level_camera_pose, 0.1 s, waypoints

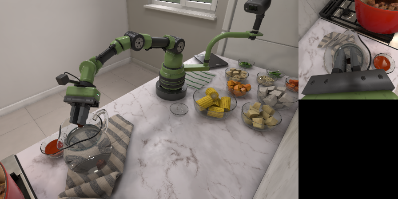R -225 385 398, -10 57 -81, -99 0 12, 14. Camera 593, -1 61 79, 100 1 0
R444596349490557419401500512014

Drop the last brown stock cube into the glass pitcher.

R444597349489557419401500513013
